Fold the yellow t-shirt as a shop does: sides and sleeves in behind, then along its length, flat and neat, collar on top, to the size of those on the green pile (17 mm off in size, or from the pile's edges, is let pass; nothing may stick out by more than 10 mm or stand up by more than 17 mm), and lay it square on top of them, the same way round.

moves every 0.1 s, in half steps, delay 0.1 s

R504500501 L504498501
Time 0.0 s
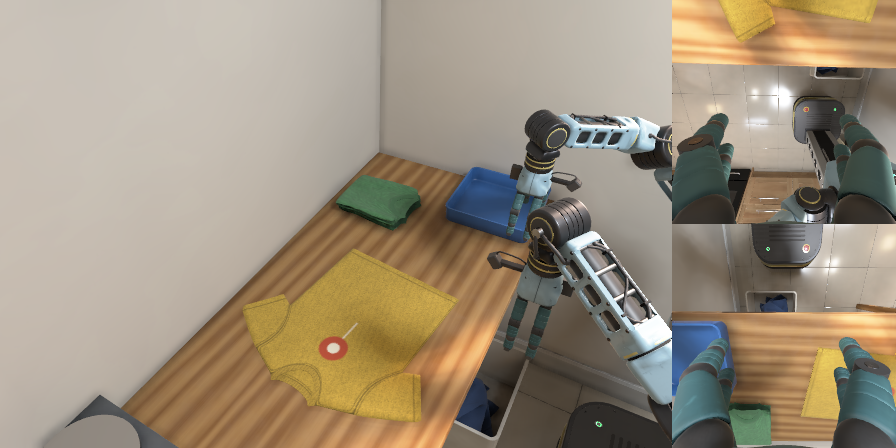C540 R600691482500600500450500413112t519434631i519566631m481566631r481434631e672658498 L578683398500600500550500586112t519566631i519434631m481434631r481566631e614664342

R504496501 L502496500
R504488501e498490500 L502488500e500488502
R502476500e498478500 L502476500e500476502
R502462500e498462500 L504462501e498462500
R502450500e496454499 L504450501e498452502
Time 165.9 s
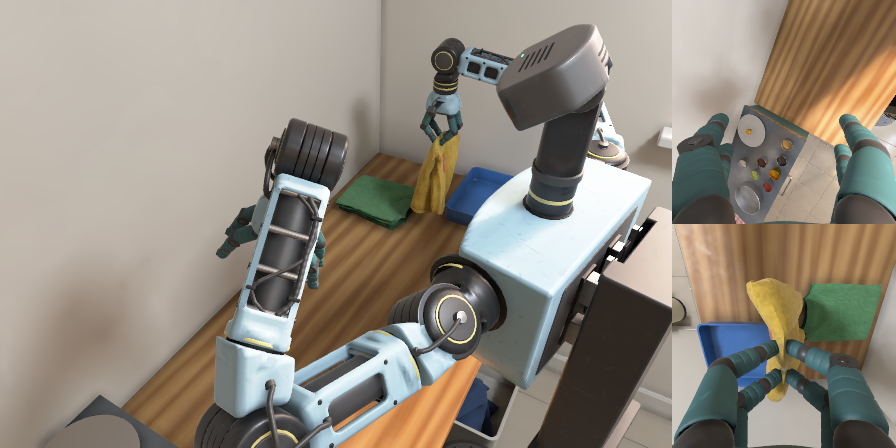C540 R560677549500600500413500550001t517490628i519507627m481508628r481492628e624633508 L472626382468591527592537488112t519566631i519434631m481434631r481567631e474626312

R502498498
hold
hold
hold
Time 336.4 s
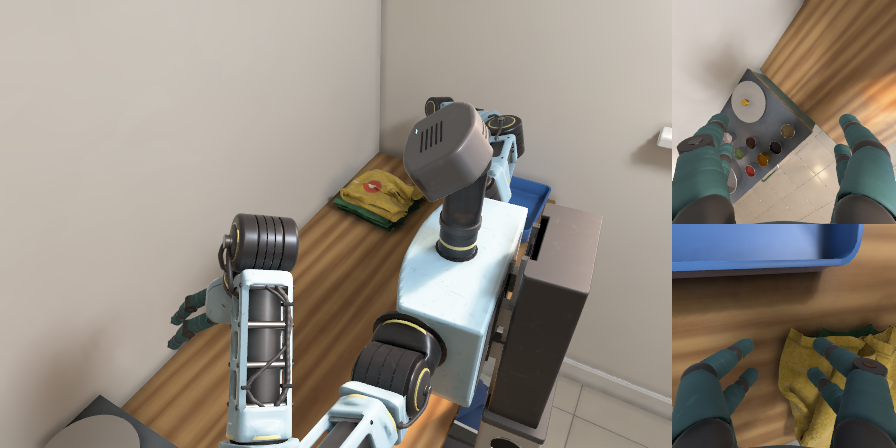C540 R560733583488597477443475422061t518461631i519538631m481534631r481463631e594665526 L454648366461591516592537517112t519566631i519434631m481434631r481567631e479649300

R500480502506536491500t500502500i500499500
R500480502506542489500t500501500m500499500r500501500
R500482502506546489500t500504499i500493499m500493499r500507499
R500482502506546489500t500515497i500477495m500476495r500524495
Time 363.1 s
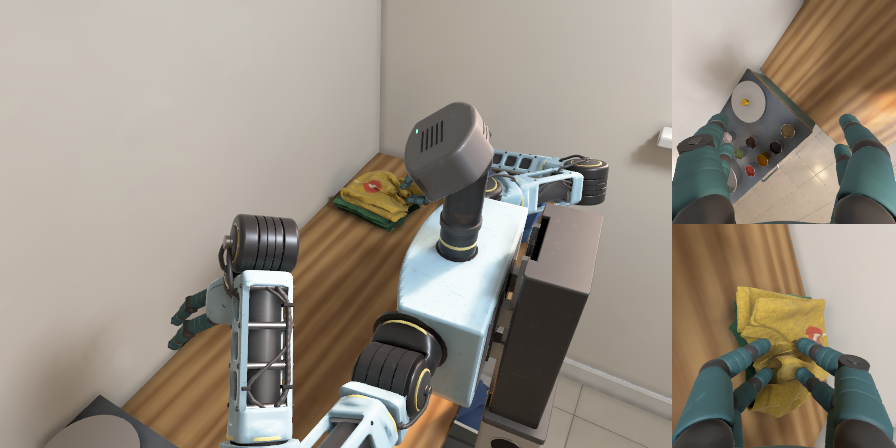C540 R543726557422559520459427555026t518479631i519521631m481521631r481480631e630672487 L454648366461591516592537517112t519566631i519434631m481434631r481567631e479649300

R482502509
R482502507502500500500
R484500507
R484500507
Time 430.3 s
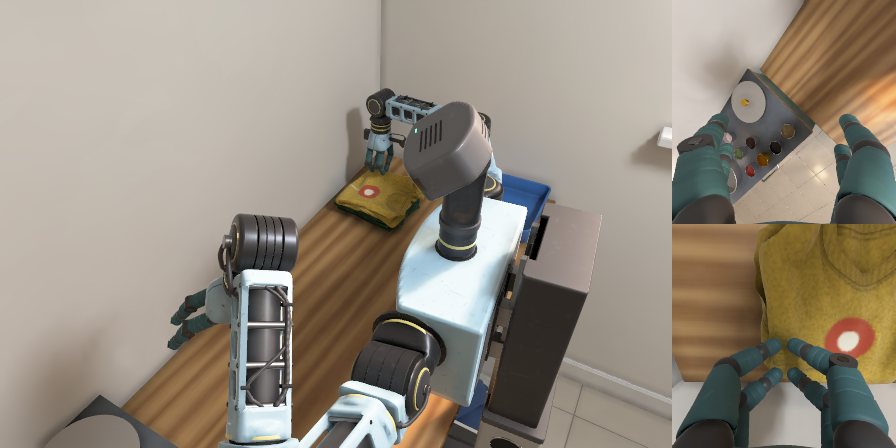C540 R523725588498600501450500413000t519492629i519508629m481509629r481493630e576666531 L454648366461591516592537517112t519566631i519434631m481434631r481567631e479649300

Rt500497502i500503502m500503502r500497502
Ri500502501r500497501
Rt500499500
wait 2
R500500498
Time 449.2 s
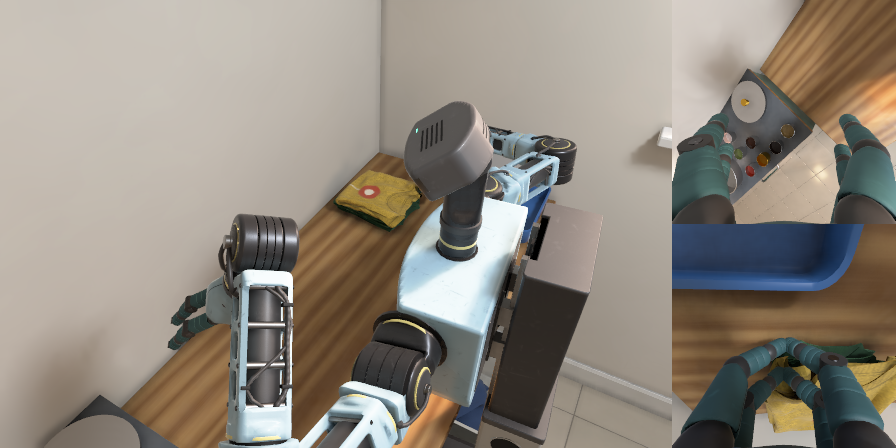C540 R558735569472596505453491412000t519497631i519506632m481504632r481495632e619670506 L454648366461591516592537517112t519566631i519434631m481434631r481567631e479649300

R497500504500498512500
R497500504498498510500
R497502504498498510500
R497502506498498510500
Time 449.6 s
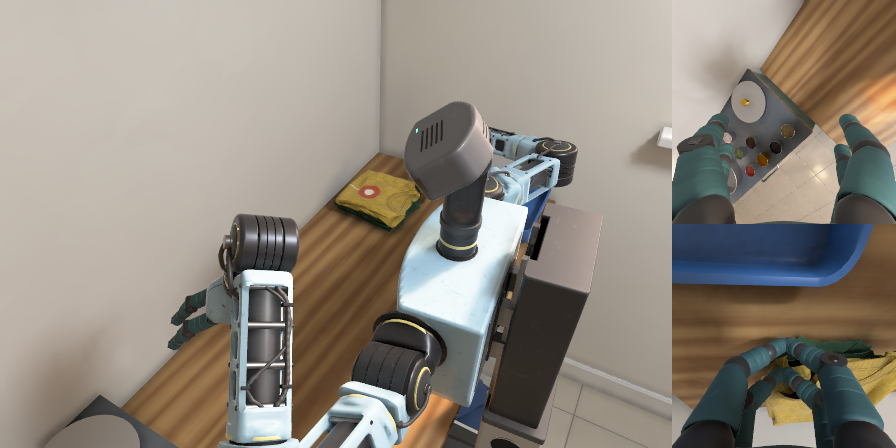C540 R557735570466594504455488412000t519497631i519506632m481504632r481495632e619672506 L454648366461591516592537517112t519566631i519434631m481434631r481567631e479649300

R495502505501498508500
R495502503501498508500
R498502502
R498502502499500504500
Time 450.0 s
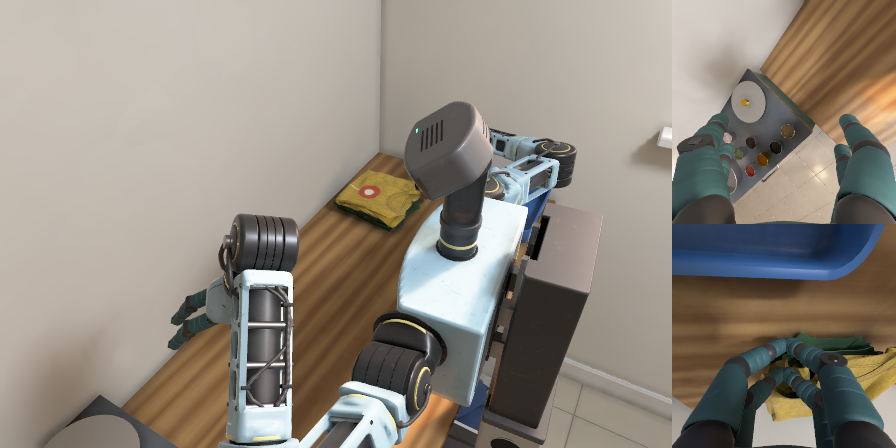C540 R556735571461592504456485411000t519497631i519506632m481504632r481495632e619673506 L454648366461591516592537517112t519566631i519434631m481434631r481567631e479649300

R500502500499500504500
hold
R500500500
hold
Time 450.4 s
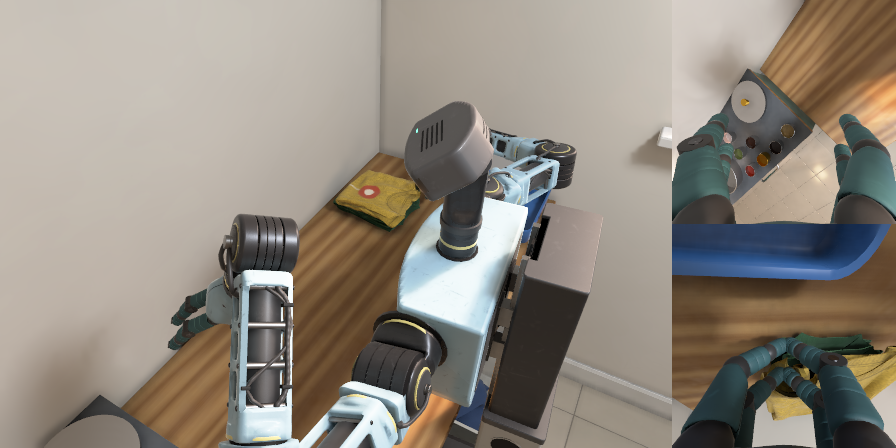C540 R556736571459591503457484411000t519497631i519506632m481504632r481495632e619673506 L454648366461591516592537517112t519566631i519434631m481434631r481567631e479649300

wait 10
R498504500
R498506500
R498506500
R498508500
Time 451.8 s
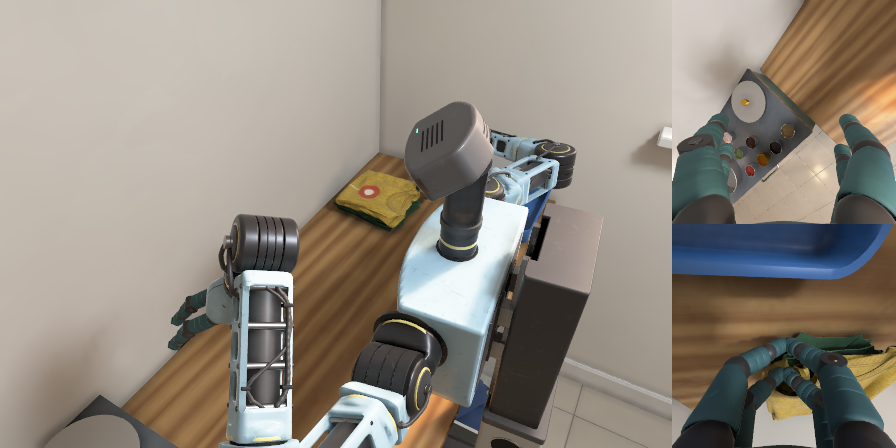C540 R556736571459591503457484411000t519497631i519506632m481504632r481495632e619673506 L454648366461591516591537517112t519566631i519434631m481434631r481567631e479649300

R500500500
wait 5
Rr500545458
R498498500t500525482i500460467m500462468r500540467
Rt500508493i500481487m500484488r500518487
Rt500492499i500503497m500505498r500496497
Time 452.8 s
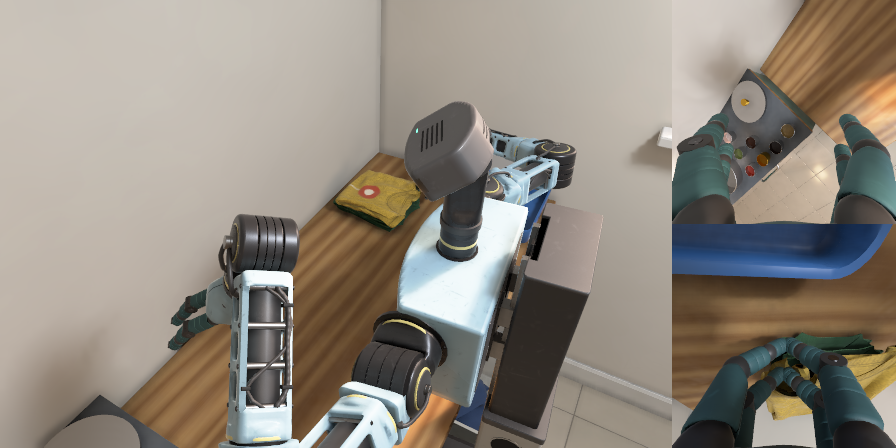C540 R556736571459591503457484411000t519497631i519506632m481504632r481495632e619673506 L454648366461591516591537517112t519566631i519434631m481434631r481567631e479649300

R500498498t500489501i500508499m500510500r500491499
R500496498m500511500
R502494498t500495501m500507501
R502492498
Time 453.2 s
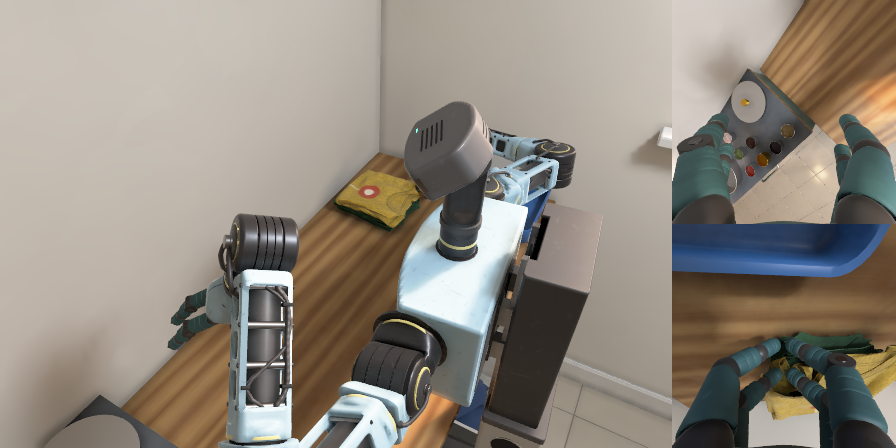C540 R556735571459591503457484411007t519488631i519511631m481511631r481489631e619673506 L454648366461591516592537517112t519566631i519434631m481434631r481567631e479649300

R502490498
R503490496
R505488497
R505486495
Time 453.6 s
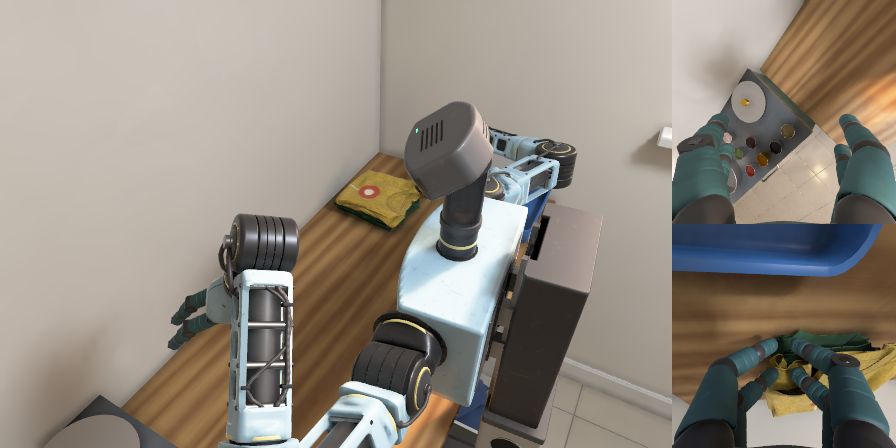C540 R556734571459591503457484411011t519486631i519514631m481514631r481486631e619673506 L454648366461591516592537517112t519566631i519434631m481434631r481567631e479649300

R505484495
R505484495500500498500t500497500i500504500m500503500r500497500
R507486495501502492500
R507486493504502489500t500494500i500506500m500505500r500494500
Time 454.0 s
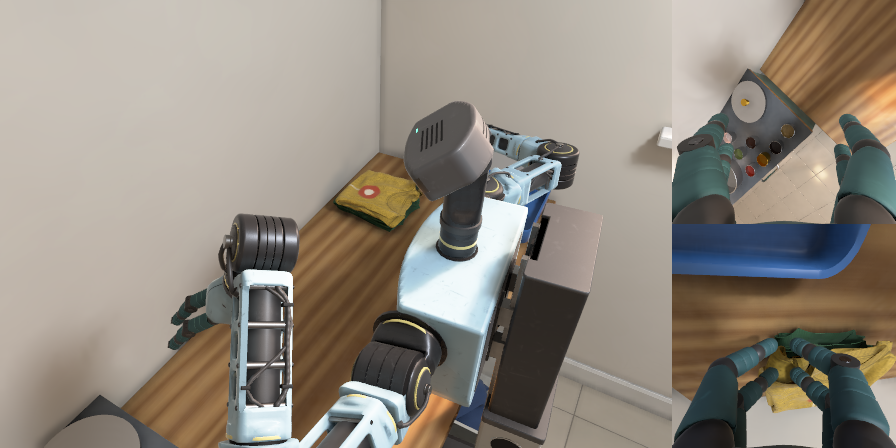C540 R557732571459591503457484411012t519486631i519514631m481515631r481485631e620672505 L454648366461591516592537517112t519566631i519434631m481434631r481567631e479649300

R510486492505504485500m500504500
R510486490505504485500t500495500i500505500m500506500r500494500
R512486490503504484500t500496500i500505500m500505500r500495500
R510486488503504484500t500495500i500506500m500506500r500495500
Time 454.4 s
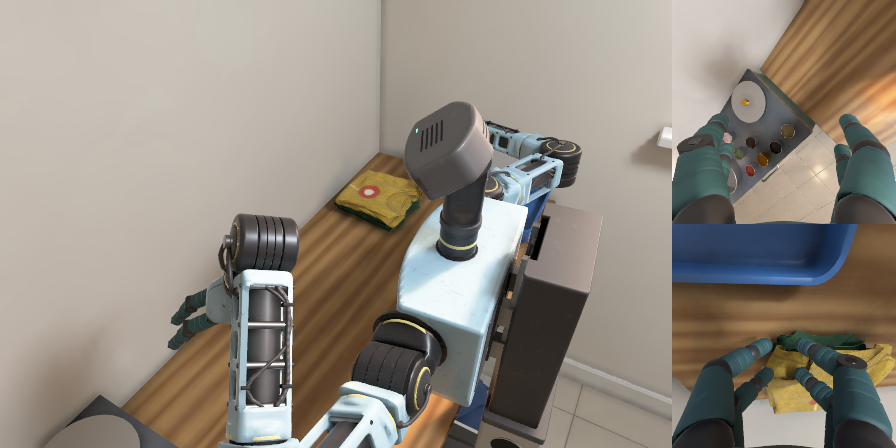C540 R558730570467594506454490412024t519480631i519520631m481520631r481480631e621670504 L454648366461591516592537517112t519566631i519434631m481434631r481567631e479649300

R510488488503502484500t500495500i500505500m500505500r500495500
R510490488505502485500t500495500i500505500m500505500r500495500
R510492490504502487500t500495500i500505500m500505500r500495500
R510492490502502488500t500495500i500505500m500505500r500495500
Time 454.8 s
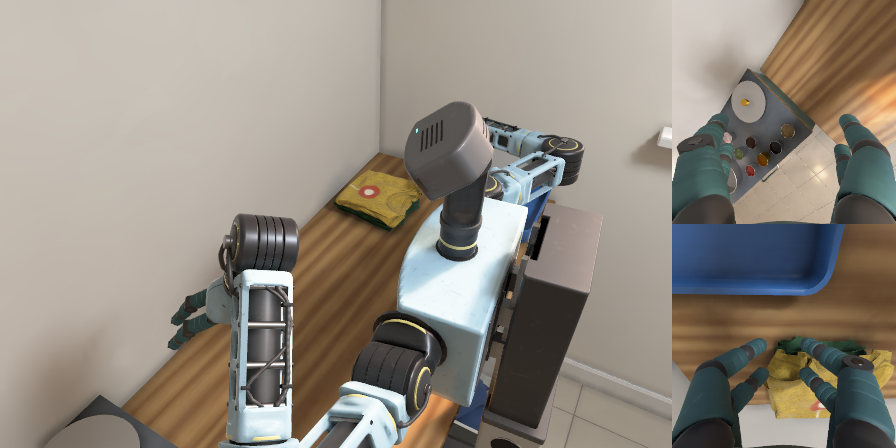C540 R560728568476597509452496413036t519474631i519526631m481526631r481474631e621668503 L454648366461591516591537517112t519566631i519434631m481434631r481567631e479649300

R510494492501502492500t500495500i500506500m500506500r500494500
R508494491501502494500t500496500
hold
R503498496
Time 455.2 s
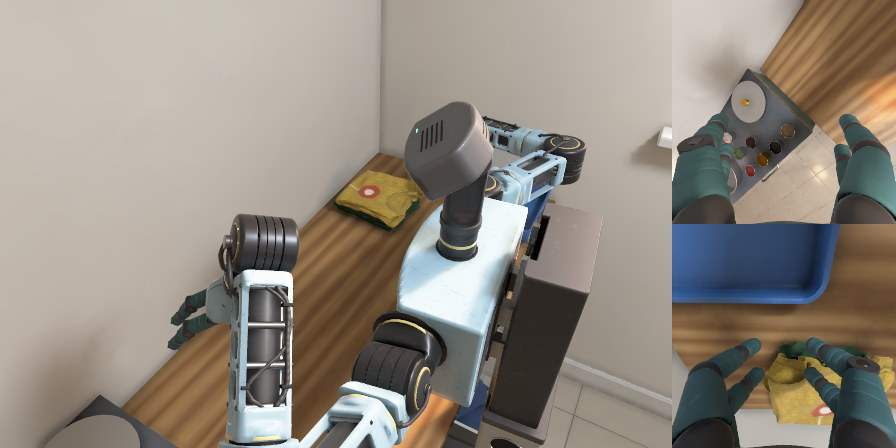C540 R562727566481598510450500413047t519468631i519532631m481532631r481468631e622667503 L454648366461591516592537517112t519566631i519434631m481434631r481567631e479649300

R502500498500500498500
hold
hold
hold
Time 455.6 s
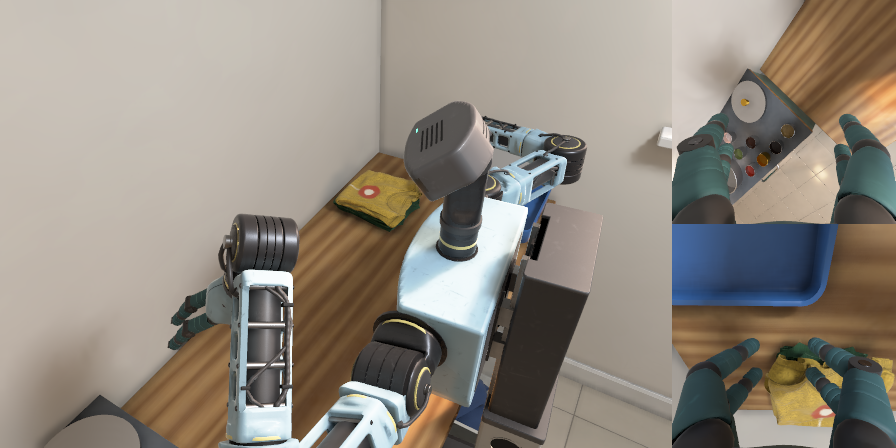C540 R562727566483598511450500413049t519467631i519533631m481533631r481467631e622667503 L454648366461591516592537517112t519566631i519434631m481434631r481567631e479649300

R499496504498500502500
R499492508496500501500t500498500i500502500m500502500r500498500
R499488514491498503500
R499486516489498502500t500496500i500504500m500504500r500496500
